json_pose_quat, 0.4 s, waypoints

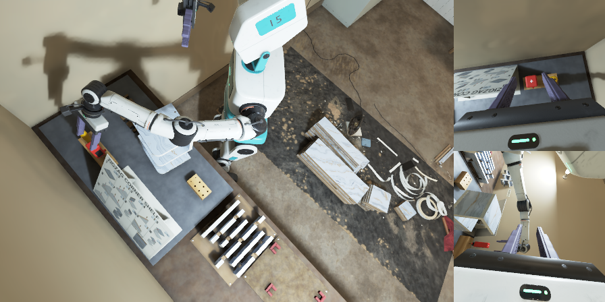R 350 -23 532, 4 100 1, 0 -1 100, 40. L 694 331 308, 31 31 -90, 71 -70 1, 70. Base. Camera 312 692 1317, -16 -34 -93, -98 -3 18
{"right": {"position": [0.350, -0.023, 0.532], "rotation": [0.015, 0.014, 0.705, 0.709], "gripper": 0.040}, "left": {"position": [0.694, 0.331, 0.308], "rotation": [0.084, -0.898, -0.377, -0.208], "gripper": 0.070}, "base": [0.000, 0.000, 0.000]}

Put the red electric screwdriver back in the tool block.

{"left": {"position": [0.667, 0.329, 0.390], "rotation": [0.085, -0.898, -0.378, -0.208]}}
